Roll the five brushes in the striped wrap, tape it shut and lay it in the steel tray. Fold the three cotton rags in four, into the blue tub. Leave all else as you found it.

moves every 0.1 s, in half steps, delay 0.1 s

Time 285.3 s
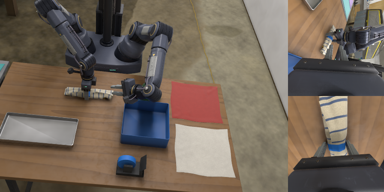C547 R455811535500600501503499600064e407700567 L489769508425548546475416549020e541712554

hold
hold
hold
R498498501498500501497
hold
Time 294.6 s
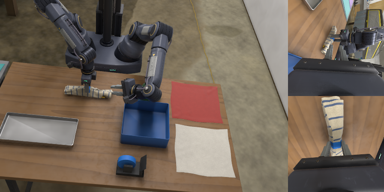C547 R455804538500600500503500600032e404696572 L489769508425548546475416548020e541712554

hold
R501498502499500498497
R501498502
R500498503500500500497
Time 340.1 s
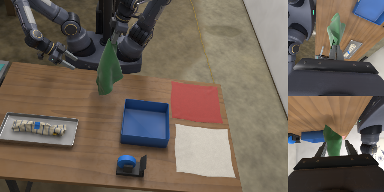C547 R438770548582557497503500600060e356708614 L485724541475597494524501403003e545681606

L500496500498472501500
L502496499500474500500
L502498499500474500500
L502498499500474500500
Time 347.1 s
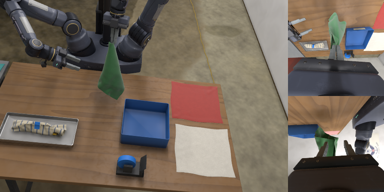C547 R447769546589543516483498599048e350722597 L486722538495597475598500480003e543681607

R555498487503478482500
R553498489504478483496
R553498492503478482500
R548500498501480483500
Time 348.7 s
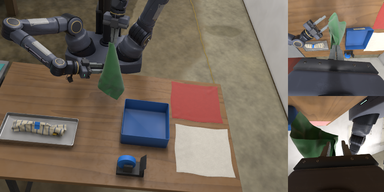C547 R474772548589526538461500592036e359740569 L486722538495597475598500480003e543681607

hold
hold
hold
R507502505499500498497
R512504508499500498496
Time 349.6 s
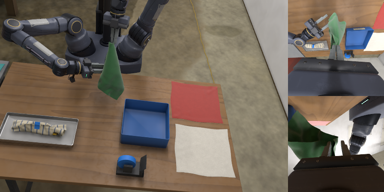C547 R477774550589526538461501592032e360741568 L486722538495597475598500480003e543681607

hold
R501500502500500500493
hold
R501498502500500500493
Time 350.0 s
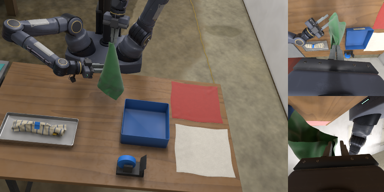C547 R477774550589526538461500592025e360741568 L486722538495597475598500480003e543681607

hold
R500498503500500500493
hold
R500500500500500500496
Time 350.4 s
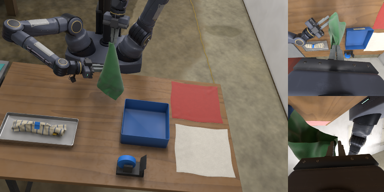C547 R477774550589526538461500592011e360741568 L486722538495597475598500480003e543681607

R500500500
R501500502500500500497
hold
hold
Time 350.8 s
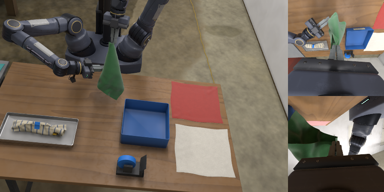C547 R477774550589526538461500592002e360741568 L486722538495597475598500480003e543681607

R500498503
hold
hold
hold
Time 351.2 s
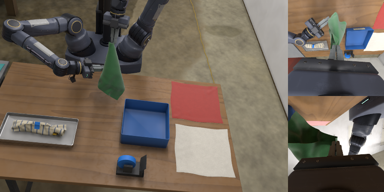C547 R477774550589526538461500592002e360741568 L486722538495597475598500480003e543681607

hold
hold
hold
hold
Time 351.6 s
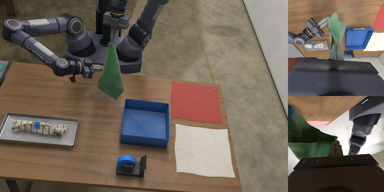C547 R477774550589526538461500592002e360741568 L486722538495597475598500480003e543681607

hold
hold
hold
hold
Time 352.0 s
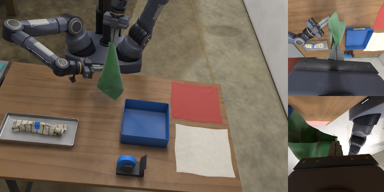C547 R477774550589526538461500592002e360741568 L486722538495597475598500480003e543681607

hold
R492500499497504508500 L503500503503498500500
R479498497493510516500 L503502503504496499500
R466496497493512519500 L502504506504496499500
R458494497494512521500 L502506506504496499500
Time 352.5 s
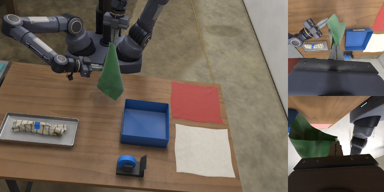C547 R471773549588537530467500595002e358733574 L486722538496597478598500482003e542681607

R454492495494512518500 L503508503507494499500
R454490495494512518500 L503510503507494499500
R454488495494512521500 L501510504505496503500
R461488497495510522500 L502508506505498509500
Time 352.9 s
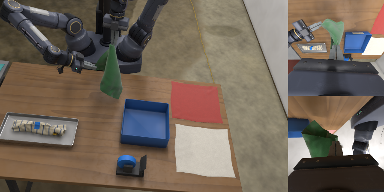C547 R462772548584549522475500597002e357720585 L486725539496598482599501485003e542681605

R462486496495510522500 L504508505506498510500
R462486496495510522500 L503510503506498510500
R462484496497510524500 L501512504506498510500
R463480497497510524500 L501512504506496510500
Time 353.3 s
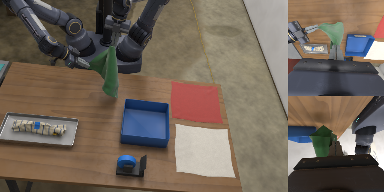C547 R454769546576564514483500599002e361708596 L486727539489598487599509487003e543681606

R465478496495510522500 L502510506506496510500
R468478496495510522500 L502510506506498510500
R471472496497508524500 L503512503506498510500
R472466498498506525500 L503514503505498509500
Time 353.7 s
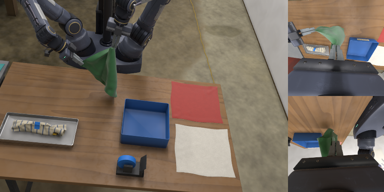C547 R446764545564576506490500599002e369697605 L487730540482598491598517490003e544681607

R473458496499506524500 L502514506505498509500
R473452499499506524500 L502514506505498509500
R473448499499506524500 L502516506506498508500
R473444499499506524500 L502518506505498506500
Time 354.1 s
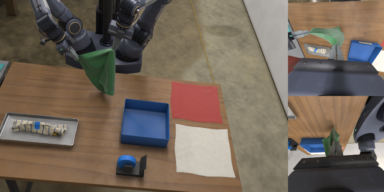C547 R440753544549587503495499600002e378689612 L487733540476597495597524492003e545681608

R475446498499506524500 L502516506504498507500
R477446498498506525500 L502514506505498509500
R480452498498506525500 L502512506506496508500
R482462500499506524500 L501508504506496508500
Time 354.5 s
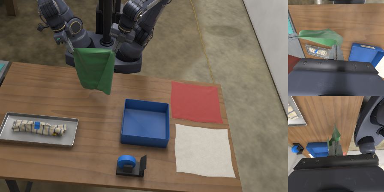C547 R435742544532595500499500600002e383686615 L487737541470595498595530495003e546681609

R484472500499506524500 L501506504504498507500
R489482499499506524500 L501504504504500507500
R493490501
hold
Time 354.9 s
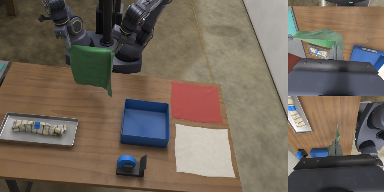C547 R432738543518598499503500600002e383687611 L487738542465594501594535497003e547681609

hold
hold
hold
hold
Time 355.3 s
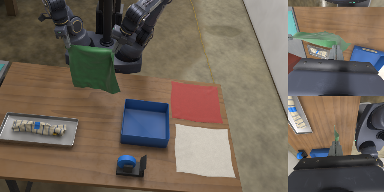C547 R432738543518598499503500600002e383687611 L487738542465594501594535497003e547681609

hold
hold
hold
hold
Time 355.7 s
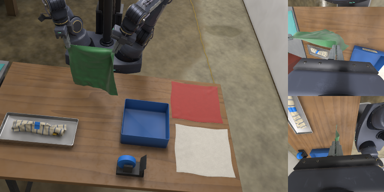C547 R432738543518598499503500600002e383687611 L487738542465594501594535497003e547681609

hold
hold
hold
hold
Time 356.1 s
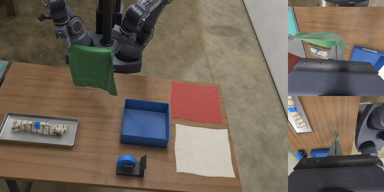C547 R432738543518598499503500600002e383687611 L487738542465594501594535497003e547681609

hold
hold
hold
hold
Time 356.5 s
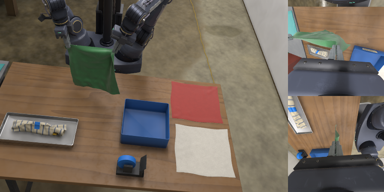C547 R432738543518598499503500600002e383687611 L487738542465594501594535497003e547681609

hold
hold
hold
hold
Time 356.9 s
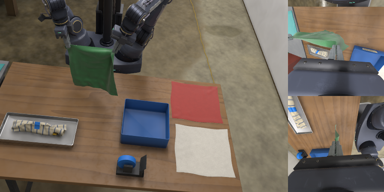C547 R432738543518598499503500600002e383687611 L487738542465594501594535497003e546681609

hold
R494502521503500503500 L497500521507490496500
R489504543507500505500 L491502542515482495500
R483506567508498503500 L486504564515480495500
R480508578508498503500 L484506577515480495500
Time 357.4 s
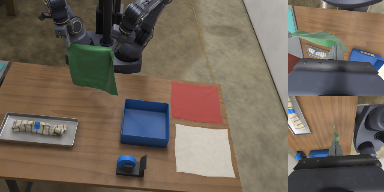C547 R431739549516599502503497600002e389683621 L486738547467594504594533507003e547681612

R483510575508500503500 L487508577515480495500
R488512563508500501500 L492510565516480494500
R494516545508500501500 L495512544516480494500
R499516530508500501500 L498514528515480495500
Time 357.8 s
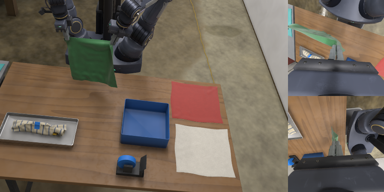C547 R428741563515599508502492600002e405679636 L483740562469595510593527525003e550682617

R500520521508498501500e508500503 L500520521516480497500
R500522518508498501500 L500522518516480497500
R502522514507500499500 L502522514516478497500
R499522508507500499500 L501522507513480497500
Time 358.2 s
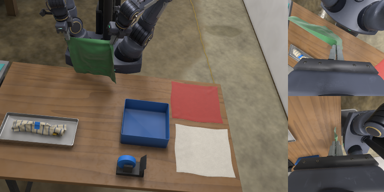C547 R428746568514598514502486599002e406679636 L483745566470594516588521542003e550682617

R499522493510500499500 L500524494513486497500
R499522477513500500500 L499522477513492497500
R496522459513500500500 L498522457514494498500
R496522443510498499500e390548381 L499522443514496498500
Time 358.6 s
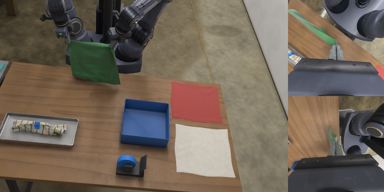C547 R427751563514596523502477597002e389683621 L483751562470592524584514552003e546681609

R498524436510498499500 L499524438513496497500
R501524436511500501500 L499524438513496497500
R500526442508500501500 L499526440510498499500
R500526448506500500500 L500526448504502502500
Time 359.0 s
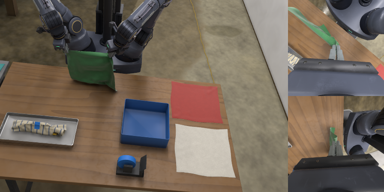C547 R427756551515594530501469595002e376694597 L482755549471590532583507555003e539683593

R500526450504500499500 L500526450501504502500
R498526449504500499500 L498526449501506502500
R497528450503500500500 L500528450501506502500
R498528452503500500500 L500528450501506502500
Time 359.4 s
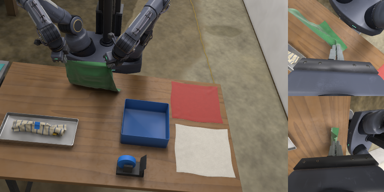C547 R427762539515593534500466594002e375702583 L482762537471589535585507552003e535687581

R500526453503500500500 L500528453503506503500
R500528453503500500500 L498528454503506503500
R500532453 L500530453500506503500
R500534450e508540454 L500534450494508502500
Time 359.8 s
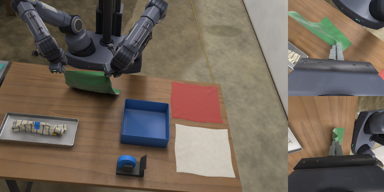C547 R426769528515592536501463593002e377709572 L482768527471588538587508548003e532694570

R498536449497500500500e509542453 L498538449493510504500
R499540446 L499540446493510504500
R500538450496500501500 L500536450495510504500
R501532457 L501532457495510504500
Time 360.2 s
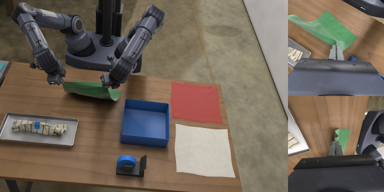C547 R426777516515592536500464593002e380718563 L481776515471589536590512542003e529701561

R500524469 L500526469493510504500
R499516480497500500500 L500518479493508504500
R499508490 L499508490494506502500
hold
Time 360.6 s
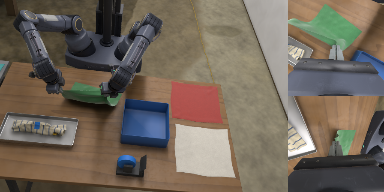C547 R426782510515593534500466594002e381721560 L481782508471589535592516535003e528705557

L501498502
hold
hold
hold
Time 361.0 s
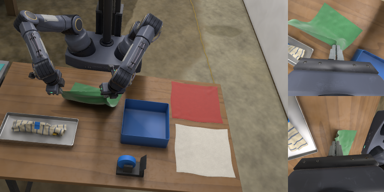C547 R426782510515593534500466594002e381721560 L481782508471589534592517534003e528705557

R500498503
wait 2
R503500513493504501500 L505500509494508502500
R509502526484506503500 L509504516488514505500
R514502544481508503500 L515506527484516506500
R518504555481508503500 L519510534484516506500
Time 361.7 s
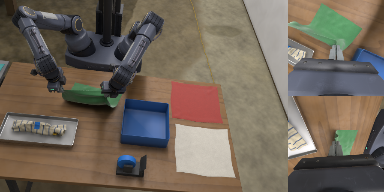C547 R427783515514596524505475597002e378715567 L483783511471591530594522525003e531702560

R518506561481508503500 L518512537484516506500
R519508563481508503500e483460557 L518514540484516506500
R516512559480508504500e489464554 L515516540482516507500
R514518554478508505500 L514518538482516507500
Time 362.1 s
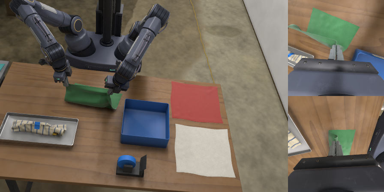C547 R431786528513599509511490599002e374706579 L486786519469593522595529511003e537696568

R513524552477508507500 L512522539482516507500
R511528553477508507500 L511526541482516507500
R510528549477508507500 L510526539482516510500
R509530545477508507500 L507528536482516510500
